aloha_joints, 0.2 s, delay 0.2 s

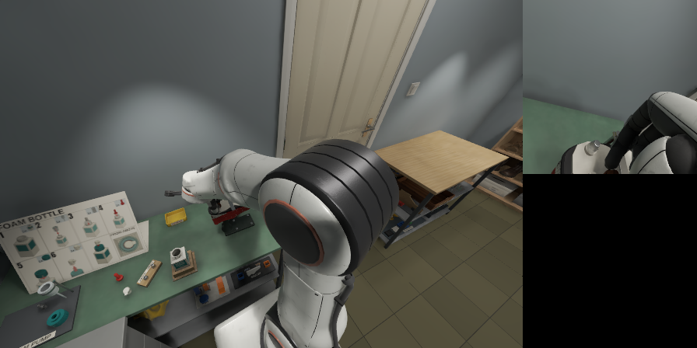R joints -15 -1 130 -65 41 77, 557 36 222, 3 -3 -100, 84 -53 4, 2, tips 22 47 155, 26 78 157, 9 64 89, -15 61 79, -32 60 72. Torso joints 559. Base. Camera 16 117 835, 67 -36 -65, -47 -88 0
[-0.258, -0.018, 2.262, -1.130, 0.721, 1.348, 0.02, 0.022, 0.047, 0.155, 0.026, 0.078, 0.157, 0.009, 0.064, 0.089, -0.015, 0.061, 0.079, -0.032, 0.060, 0.072, 0.559, 0.000, 0.000, 0.000]

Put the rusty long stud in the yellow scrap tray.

[-0.320, 0.067, 2.186, -1.226, 0.729, 1.595, 0.00, 0.024, 0.055, 0.152, 0.027, 0.072, 0.153, 0.009, 0.064, 0.089, -0.015, 0.062, 0.079, -0.031, 0.060, 0.072, 0.559, 0.000, 0.000, 0.000]
